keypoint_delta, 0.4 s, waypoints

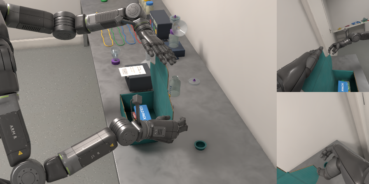R 125 825 1037, 36 37 86, 92 0 -39, 32, tips 15 23 124, 24 70 125, 6 70 125, -10 40 66, -21 39 60. L 44 743 1258, -3 90 -44, -65 32 69, 28, tips 56 -104 74, 26 -140 101, 4 -153 102, -18 -145 97, -40 -122 85. Base. Camera 1009, 0 57 82, 100 0 0

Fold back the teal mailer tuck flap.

R500500500496500502504500498t500500500i500500501m500500500r500500500l500500500 L458525492541508512541497505t500500500i500497496m500500500r500500500l500500500 B500500500
